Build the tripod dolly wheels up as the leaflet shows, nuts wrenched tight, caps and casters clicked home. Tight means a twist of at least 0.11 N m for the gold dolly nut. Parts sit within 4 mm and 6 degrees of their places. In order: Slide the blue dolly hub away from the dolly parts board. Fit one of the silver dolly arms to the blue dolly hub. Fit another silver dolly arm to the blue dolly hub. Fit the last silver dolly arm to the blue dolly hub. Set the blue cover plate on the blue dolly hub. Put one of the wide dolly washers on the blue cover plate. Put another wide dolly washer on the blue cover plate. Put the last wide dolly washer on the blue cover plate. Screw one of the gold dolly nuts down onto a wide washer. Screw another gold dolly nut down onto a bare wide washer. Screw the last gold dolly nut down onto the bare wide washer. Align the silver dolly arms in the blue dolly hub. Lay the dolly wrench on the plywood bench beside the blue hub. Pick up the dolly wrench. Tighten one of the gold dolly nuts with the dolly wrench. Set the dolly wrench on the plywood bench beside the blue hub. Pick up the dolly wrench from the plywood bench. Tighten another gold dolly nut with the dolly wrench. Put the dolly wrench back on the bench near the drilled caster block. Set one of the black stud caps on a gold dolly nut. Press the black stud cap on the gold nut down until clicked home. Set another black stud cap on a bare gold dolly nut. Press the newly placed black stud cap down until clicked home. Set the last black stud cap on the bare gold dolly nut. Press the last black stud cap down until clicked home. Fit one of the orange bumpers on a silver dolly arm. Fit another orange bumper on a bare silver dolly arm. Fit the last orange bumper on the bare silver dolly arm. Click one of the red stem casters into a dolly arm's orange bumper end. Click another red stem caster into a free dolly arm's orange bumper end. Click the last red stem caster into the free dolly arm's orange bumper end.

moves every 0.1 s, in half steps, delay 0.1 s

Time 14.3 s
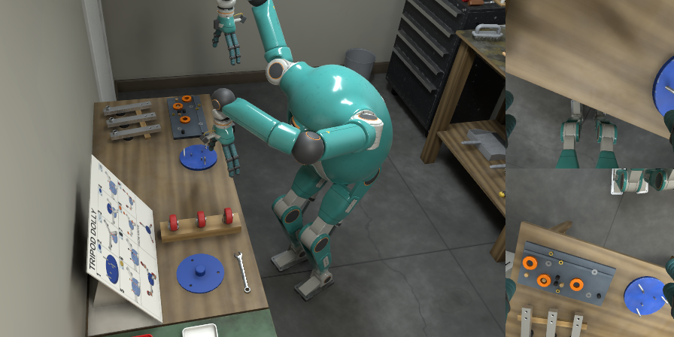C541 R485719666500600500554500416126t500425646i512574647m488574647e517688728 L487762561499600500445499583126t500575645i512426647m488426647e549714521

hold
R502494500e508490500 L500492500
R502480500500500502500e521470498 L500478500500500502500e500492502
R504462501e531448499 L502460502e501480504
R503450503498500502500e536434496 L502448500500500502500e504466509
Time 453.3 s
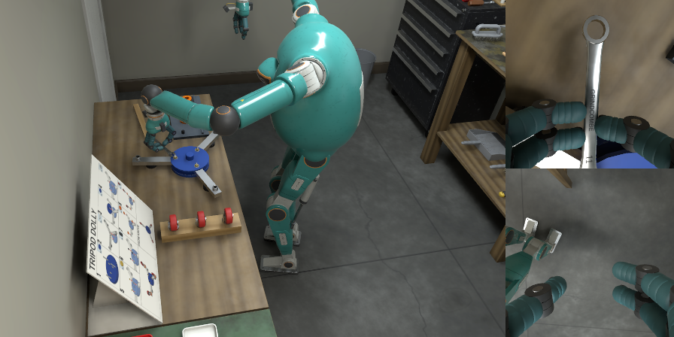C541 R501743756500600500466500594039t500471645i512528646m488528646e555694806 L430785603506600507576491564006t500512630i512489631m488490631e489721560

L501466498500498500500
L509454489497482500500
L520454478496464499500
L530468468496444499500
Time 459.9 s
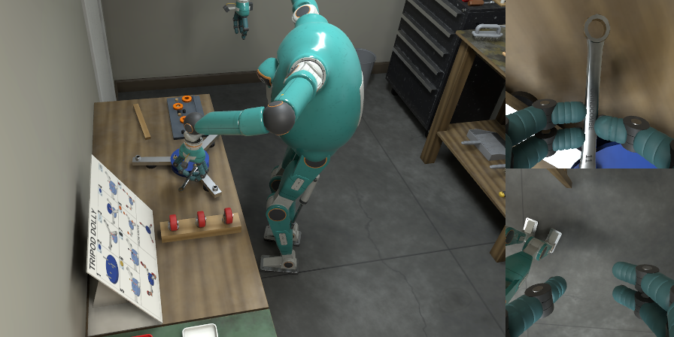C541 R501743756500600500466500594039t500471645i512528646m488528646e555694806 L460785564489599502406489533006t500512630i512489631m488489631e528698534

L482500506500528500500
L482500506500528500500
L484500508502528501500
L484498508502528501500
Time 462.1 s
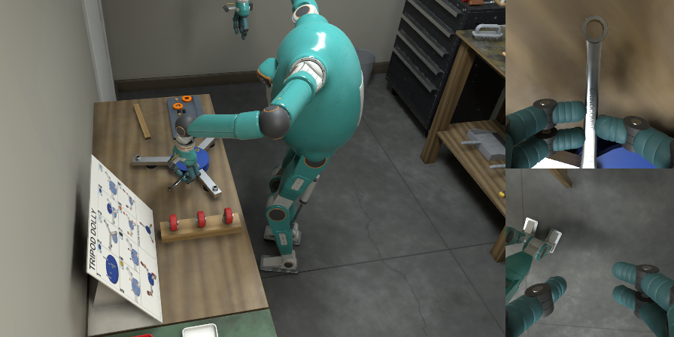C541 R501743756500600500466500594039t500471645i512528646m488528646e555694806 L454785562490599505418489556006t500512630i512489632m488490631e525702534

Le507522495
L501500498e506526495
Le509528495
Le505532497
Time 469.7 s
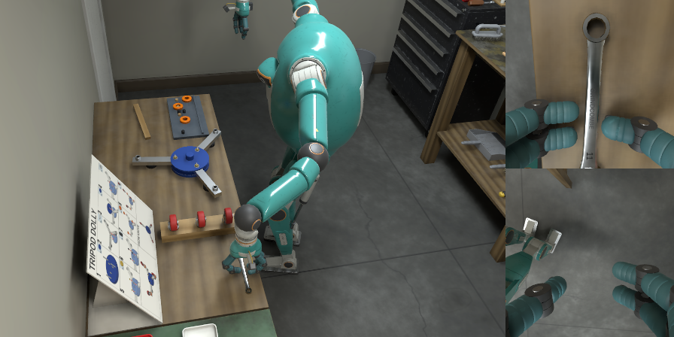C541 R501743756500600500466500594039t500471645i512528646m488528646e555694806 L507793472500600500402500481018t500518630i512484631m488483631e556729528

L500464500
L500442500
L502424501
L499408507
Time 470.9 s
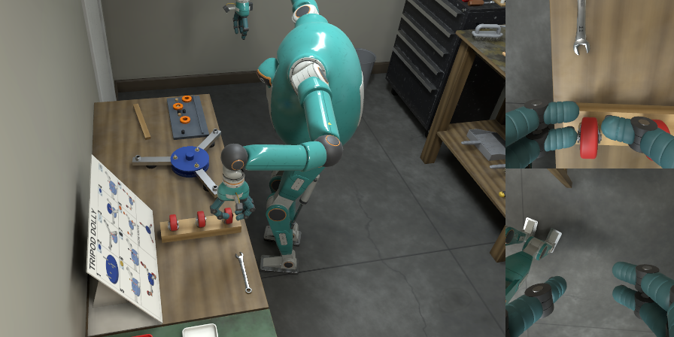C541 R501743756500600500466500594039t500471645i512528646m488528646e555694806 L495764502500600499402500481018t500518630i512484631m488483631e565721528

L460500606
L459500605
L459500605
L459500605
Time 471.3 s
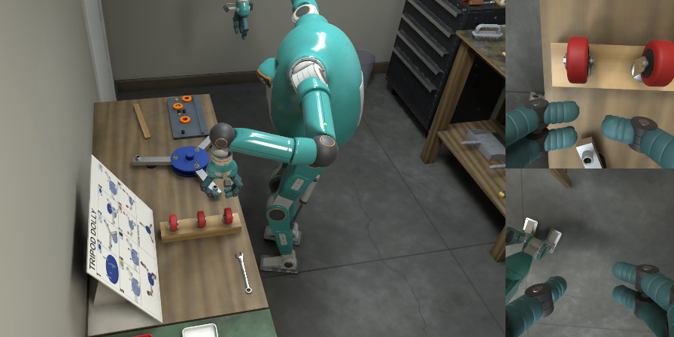C541 R501743756500600500466500594039t500471645i512528646m488528646e555694806 L487764525500600499402500481018t500518630i512484631m488483631e561722527

L459500605
L459500605
L459498605
L458498606
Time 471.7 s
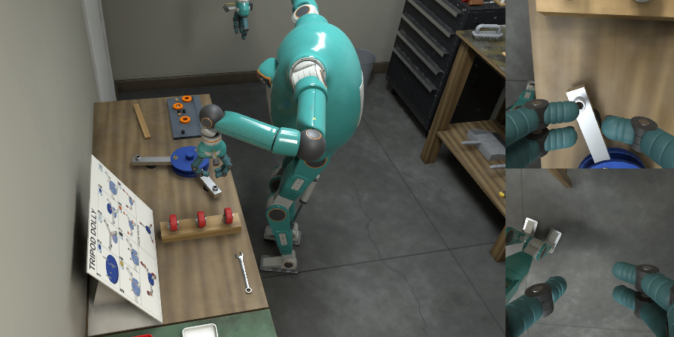C541 R501743756500600500466500594039t500471645i512528646m488528646e555694806 L478765548500600500402500481018t500518630i512484631m488483631e552717527

L461498602
L472498575e447410522
L483500545e468444515
L485500532e471504505
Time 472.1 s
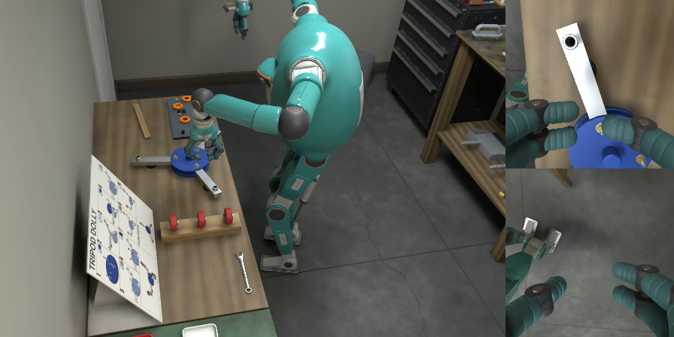C541 R500743756500600500466500594039t500471645i512528646m488528646e555694806 L472764566500600499402500481018t500518630i512484631m488483631e538700531

L485500532e470544497
L484502533501502498500
L484500536
L479500552
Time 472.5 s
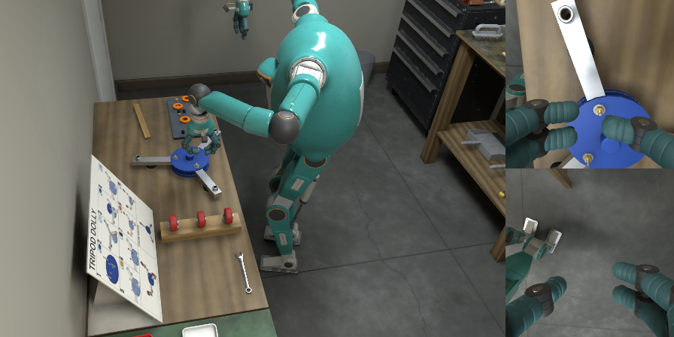C541 R501743755500600500466500594039t500471645i512528646m488528646e555694806 L469765573501600500402501481018t500518630i512484631m488483631e532705532

L472500577
L465498597
L460498606
L459498608499500502500
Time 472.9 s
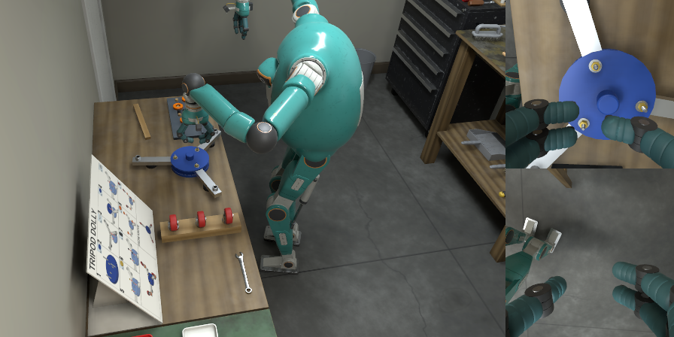C541 R501743756500600500466500594039t500471645i512528646m488528646e555694806 L463765590501600501402501481018t500518630i512484631m488483631e517719537

L460498606
L462498604
L462500604e422514581
L462504604500502500500e430490577
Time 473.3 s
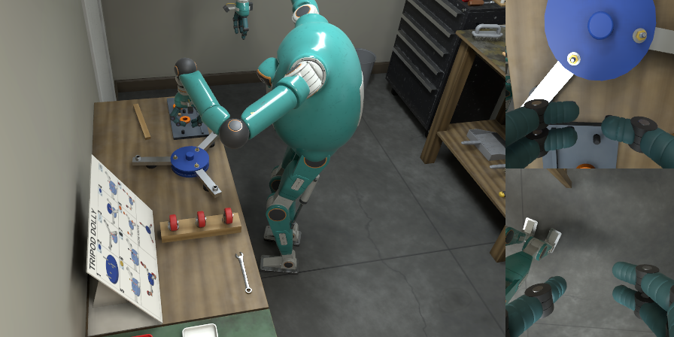C541 R501743756500600500466500594039t500471645i512528646m488528646e555694806 L454764613500600500402500481018t500518630i512484631m488483631e497728553

L463512603e438472573
L468532587e455480561
L480558558
L491570528
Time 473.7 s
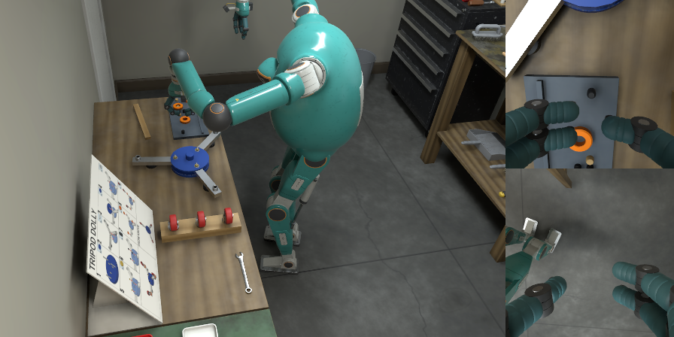C541 R501743756500600500466500594039t500471645i512528646m488528646e555694806 L446769633501600500402500481018t500518630i512484631m488483631e483724569

L498566509
L500554500
L500544500
L500532500
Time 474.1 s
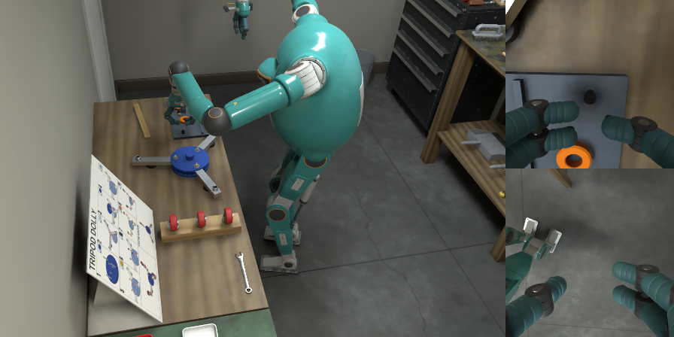C541 R501743756500600500466500594039t500471645i512528646m488528646e555694806 L446783635500600500402500481018t500518630i512484631m488483631e483731572

hold
hold
hold
L500502500
L500508500500502500500
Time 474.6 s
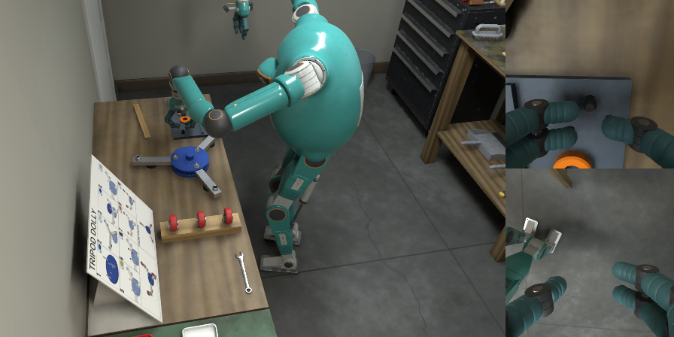C541 R501743756500600500466500594039t500471645i512528646m488528646e555694806 L446786635500600500402500482018t500518630i512484631m488483631e484733571

L501512498
L501512498499504502500
L501512498
L500512500
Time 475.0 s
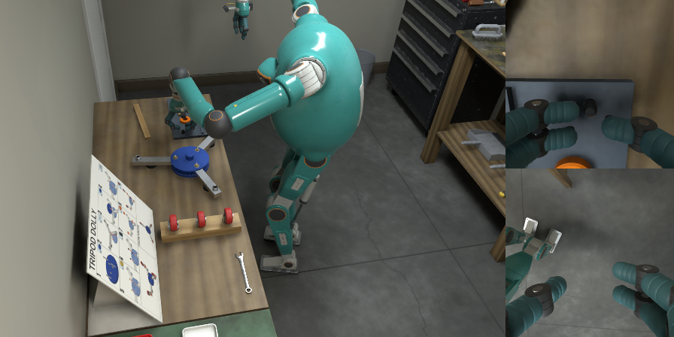C541 R501743756500600500466500594039t500471645i512528646m488528646e555694806 L446788635500600500401500483018t500518630i512484631m488483631e484734571

L500512500
L500510500
L500506500
hold
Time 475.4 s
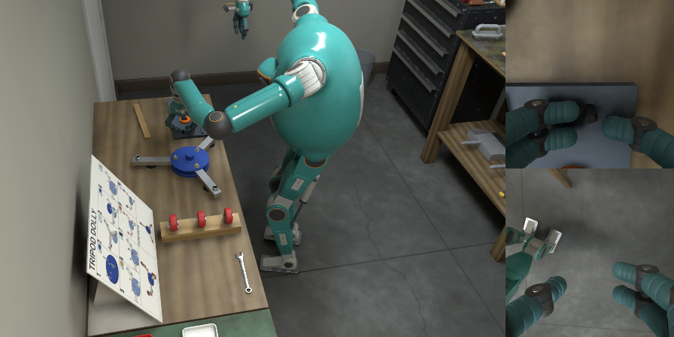C541 R501743756500600500466500594039t500471645i512528646m488528646e555694806 L446790635500600500401500484018t500518630i512484631m488483631e484735571

hold
Lt500493500i500505500m500506500
hold
Li500505500
Lt500496499i500505499m500506499
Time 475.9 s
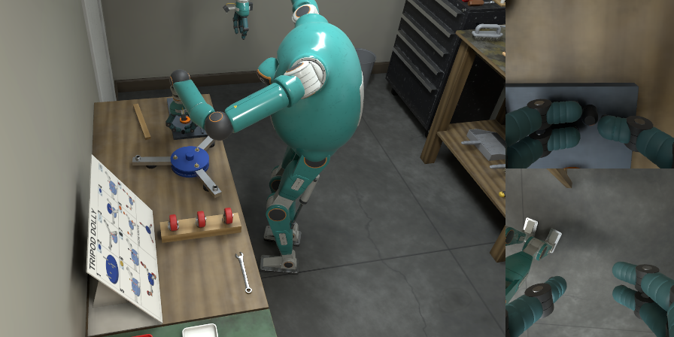C541 R501743756500600500466500594039t500471645i512528646m488528646e555694806 L446790635500600500401499484010t500513630i512487631m488487631e484735571

Lt500502499i500500499m500506499
Lm500506499
Lt500500499i500501499m500500499
Lt500497498i500503499m500500499
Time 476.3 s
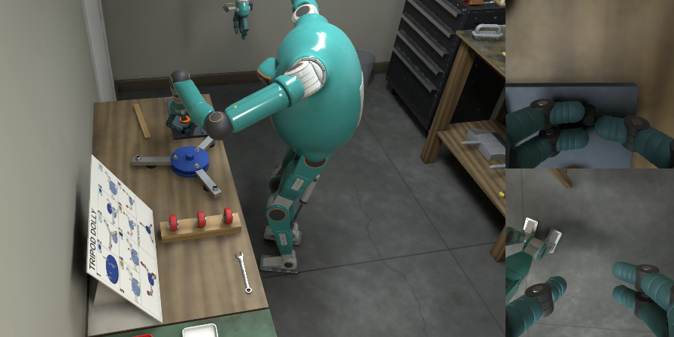C541 R501743756500600500466500594039t500471645i512528646m488528646e555694806 L446790635500600500401499484006t500513630i512488631m488493630e484735571

Lt500495498i500505499m500501499
Lt500495498m500502499
Li500504498
Lt500497499i500504498
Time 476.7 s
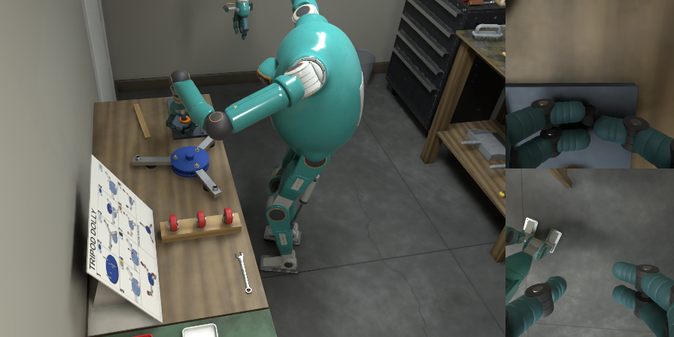C541 R501743756500600500466500594039t500471645i512528646m488528646e555694806 L446790635499600500401499484004t500512629i512488631m488494629e484735571

Lt500499500m500499501
Li500503498
hold
Lt500498499
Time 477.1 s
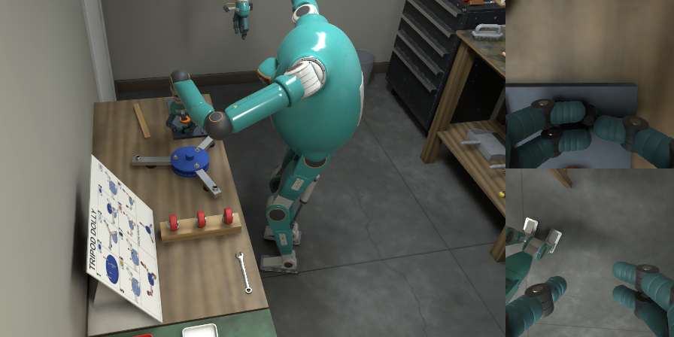C541 R501743756500600500466500594039t500471645i512528646m488528646e555694806 L446790635500600500401499484004t500512630i512488631m488494630e484735571

hold
hold
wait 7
L500484500
L501466498
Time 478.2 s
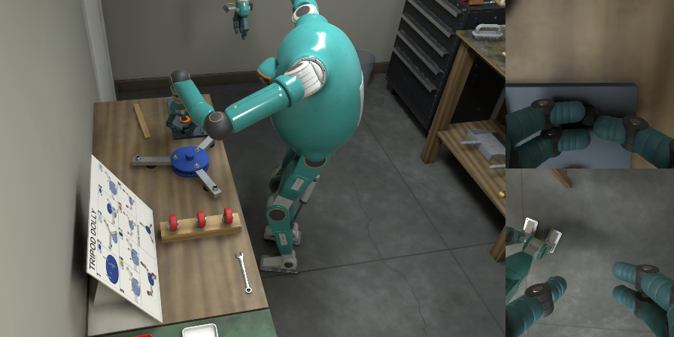C541 R501743756500600500466500594039t500471645i512528646m488528646e555694806 L446790635500600500401500484004t500512630i512488631m488494630e484735571

L501442496
L507428488
L522436462
L540462432500500497500
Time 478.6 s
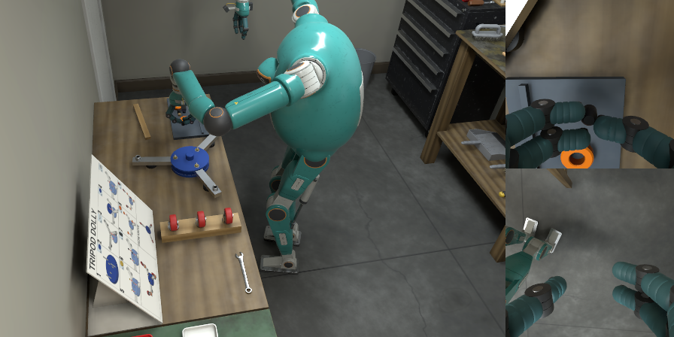C541 R501743756500600500466500594039t500471645i512528646m488528646e555694806 L447777633499600500401499484004t500512630i512488631m488494630e484729570

L549484414
L552494411498502499500
L550504417498502499500i500504498
L544510428t500497498m500501499
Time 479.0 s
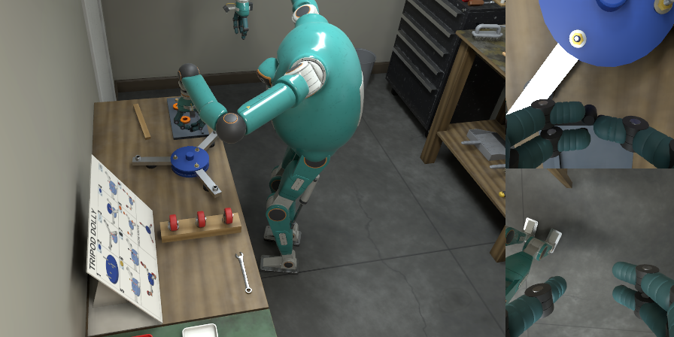C541 R501743755500600500466500594039t500471645i512528646m488528646e555694806 L458774615500600499401500485004t500512630i512488631m488494630e494724554

L529516449500500497500
L515520471
L506514489
Lt500498499m500499500
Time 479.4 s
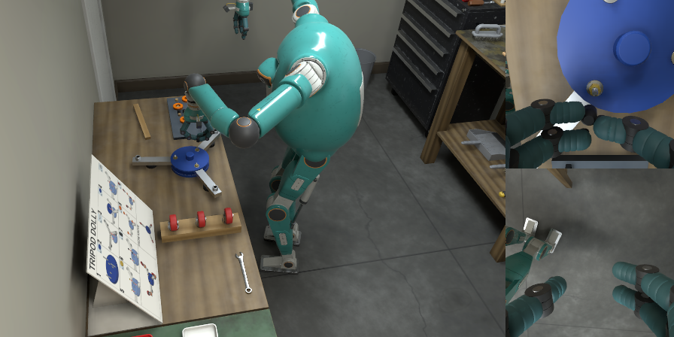C541 R501743756500600500466500594039t500471645i512528646m488528646e555694806 L463777605501600499401501485004t500512629i512488631m488494629e504721545

L500500500
hold
hold
L497506495
L495512491
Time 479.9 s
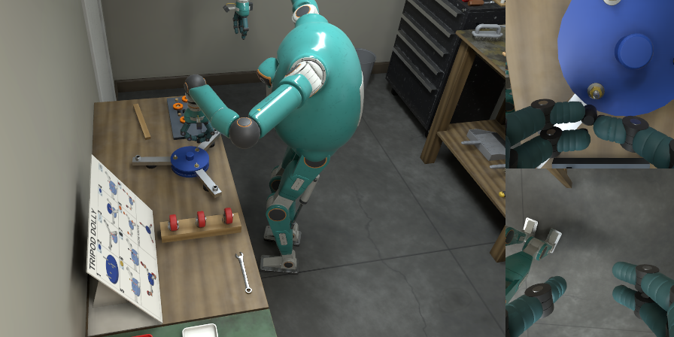C541 R501743756500600500466500594039t500471645i512528646m488528646e555694806 L463777605501600499401501485004t500512629i512488631m488493629e505721545

L494514488498498499500
L496512489
hold
L500504497
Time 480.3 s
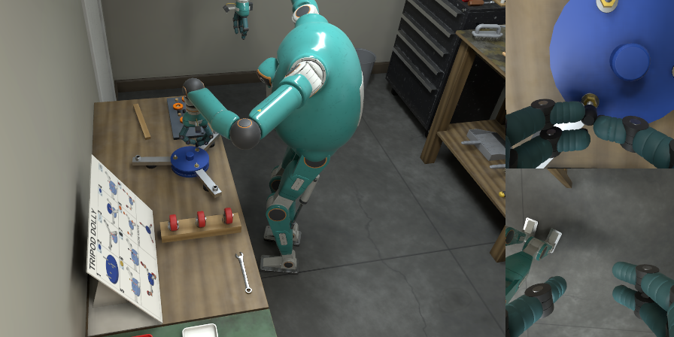C541 R501743756500600500466500594039t500471645i512528646m488528646e555694806 L462780603502600498401501484004t500512629i512488631m488493629e505721544

hold
L500500500
hold
L499502502
L499506502
L500510500
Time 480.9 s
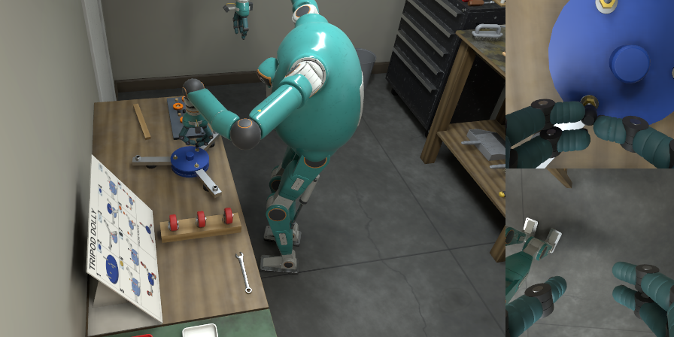C541 R501743756500600500466500594039t500471645i512528646m488528646e555694806 L462780603502600498401501484004t500512629i512488631m488493629e505722544

L500510500
hold
hold
L500500500
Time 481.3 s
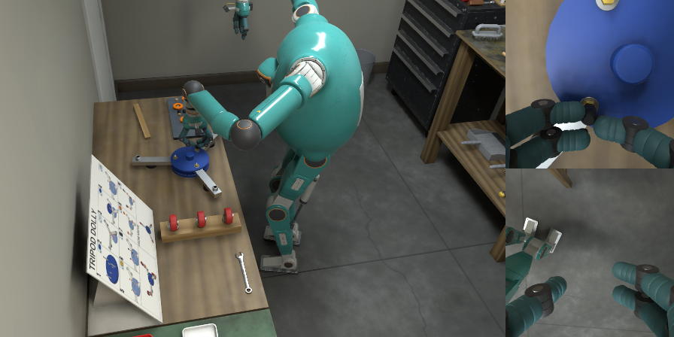C541 R501743756500600500466500594039t500471645i512528646m488528646e555694806 L462782603502600498401501484004t500512629i512488631m488493629e505722544

hold
Lt500499500i500503499
Li500501500
Lt500501500i500499500m500499500
Lt500502500i500498500m500497500
Lt500504500i500496500m500496500
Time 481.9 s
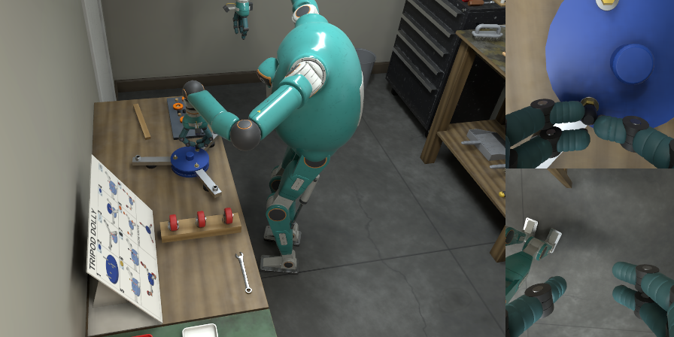C541 R501743756500600500466500594039t500471645i512528646m488528646e555694806 L462782603502600498401501484005t500512630i512487631m488493629e505722544

Lt500504500i500496500m500495500
Li500498500m500495501
Lm500495501
hold
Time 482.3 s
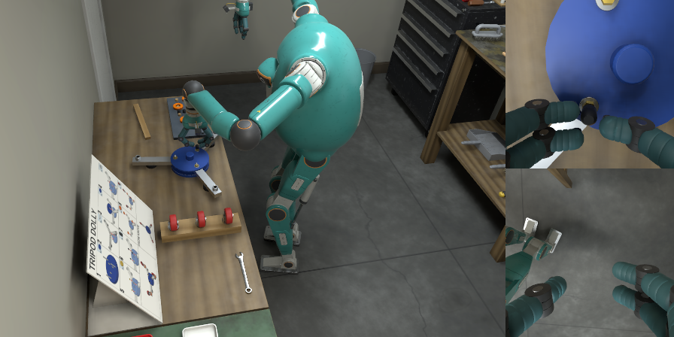C541 R501743756500600500466500594039t500471645i512528646m488528646e555694806 L462782603502600498401501484014t500516630i512484631m488488630e505722544

hold
hold
L500496500
L500490500
L500484500
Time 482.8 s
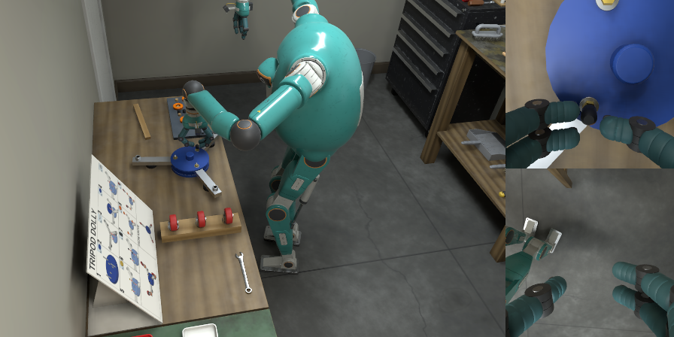C541 R501743756500600500466500594039t500471645i512528646m488528646e555694806 L462782603502600498401501484015t500516630i512484631m488485630e505722544

L500484500
L500488500
hold
hold
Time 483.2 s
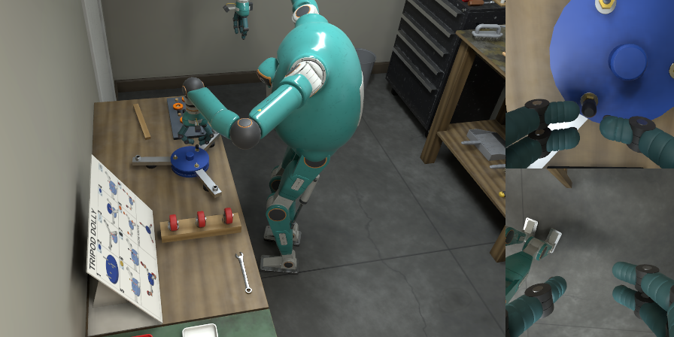C541 R501743756500600500466500594039t500471645i512528646m488528646e555694806 L462779603502600498401501484015t500516630i512484631m488485630e505721544

hold
L502502497t500494500i500506500m500504501
L504502495502500501500
L504502495503502502500i500506499m500505500
L504502495503502502500t500496500i500506500m500505500
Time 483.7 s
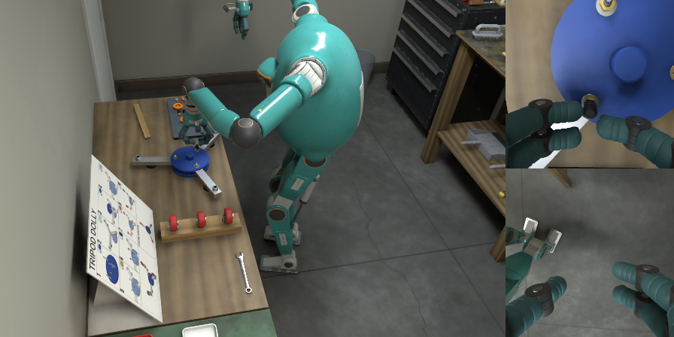C541 R501743756500600500466500594039t500471645i512528646m488528646e555694806 L463779602501600499401501484008t500513630i512488631m488487631e506721544

Lt500497500i500506500m500505500
Lt500497500i500505500m500505500
Lt500496500m500505500
Lt500499499i500502499m500502499
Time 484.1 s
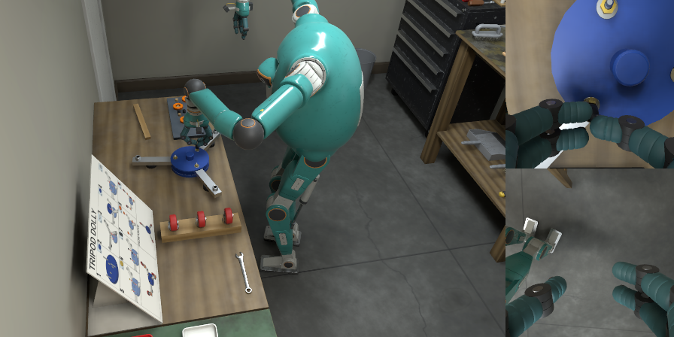C541 R501743756500600500466500594039t500471645i512528646m488528646e555694806 L463779602500600500401500485000t500509630i512494631m488493631e507720543

Lt500496497i500504498m500503498
L500504500t500494496i500506497m500505497
L500508500
L500510500t500497498i500503498m500503498
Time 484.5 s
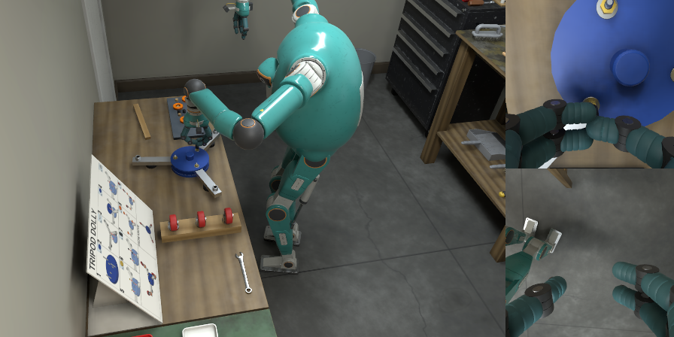C541 R501743756500600500466500594039t500471645i512528646m488528646e555694806 L463779602500600500401500485000t500506628i512497630m488496630e507720543

L500508500t500500501i500499500m500500501
L500506500i500499500
L500500500t500499500i500501500m500501500
Lt500497499i500504498m500503498
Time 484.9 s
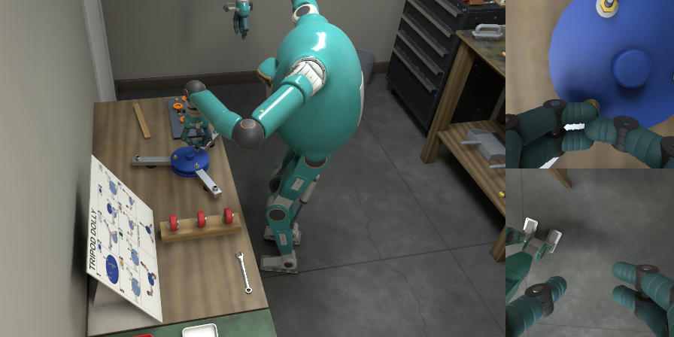C541 R501743756500600500466500594039t500471645i512528646m488528646e555694806 L463781602500600500401500485000t500505628i512496630m488496630e507721543

Lt500496497i500505497m500504497
Lt500496498i500504498
hold
hold
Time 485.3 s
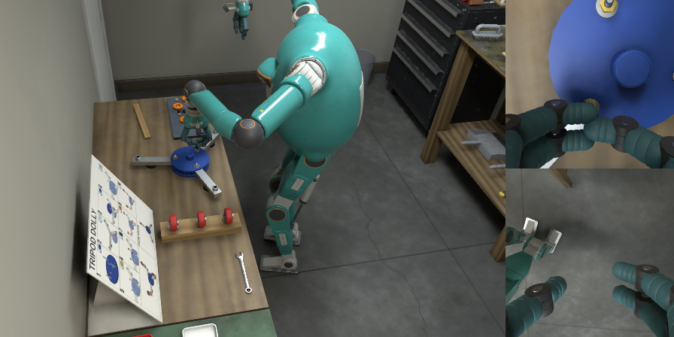C541 R501743756500600500466500594039t500471645i512528646m488528646e555694806 L463781602500600500401500485000t500504628i512497630m488497629e507721543

Lt500497499m500503499
Lt500501501i500501500m500500501
L500504500i500501500
L500508500i500499500
L500514500t500499499i500501499m500502499
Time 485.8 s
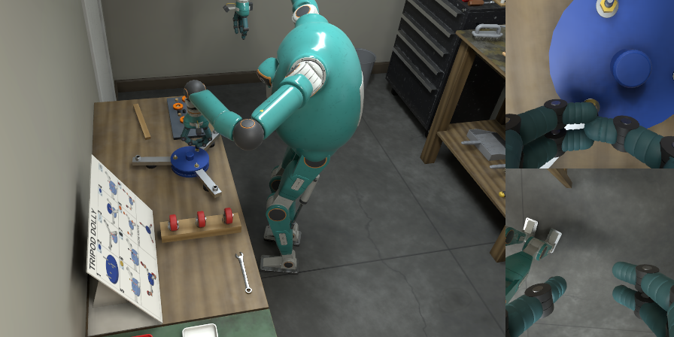C541 R501743756500600500466500594039t500471645i512528646m488528646e555694806 L463780602500600500401500485000t500505628i512497630m488496630e507721543

L500518500t500496498i500504497m500504497
L502520501
L503524500
L503524500i500503499m500503499
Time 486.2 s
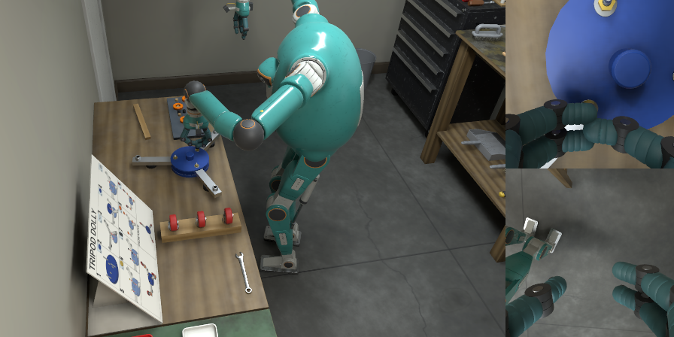C541 R501743756500600500466500594039t500471645i512528646m488528646e555694806 L462781602499600500401499485000t500504626i512497629m488497629e507721543

hold
Li500503500
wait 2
L506522499
L506526499
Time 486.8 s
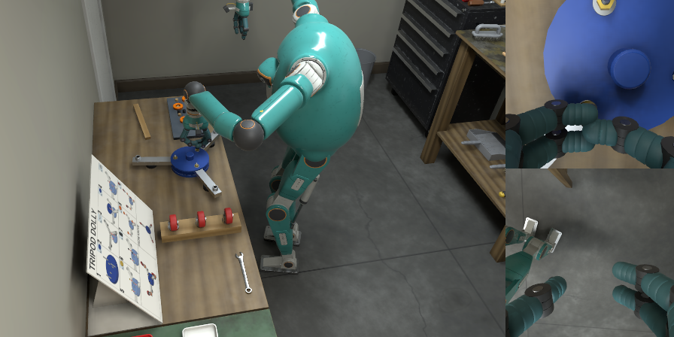C541 R501743756500600500466500594039t500471645i512528646m488528646e555694806 L462782602499600500401499485000t500504625i512498628m488498628e507722543

L506528499
hold
hold
L506530499
L506532499
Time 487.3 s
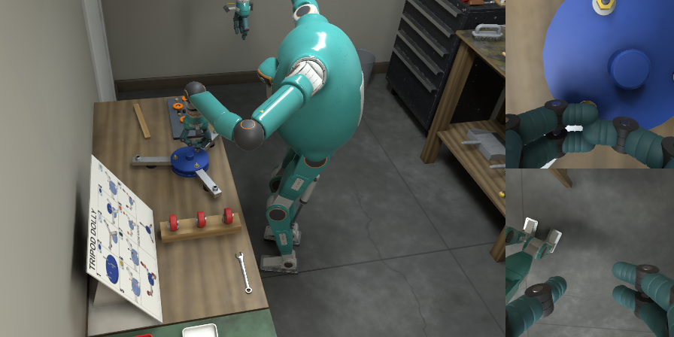C541 R501743756500600500466500594039t500471645i512528646m488528646e555694806 L462782602499600500401499485000t500504624i512498628m488498628e507722543

hold
hold
L506536499
L506538499
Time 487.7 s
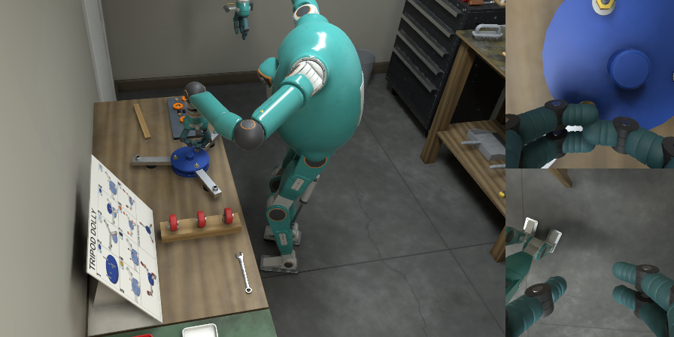C541 R501743756500600500466500594039t500471645i512528646m488528646e555694806 L462782602499600500401499485000t500504624i512498627m488498627e507722543

hold
hold
L507530501
L507524501
L507518501
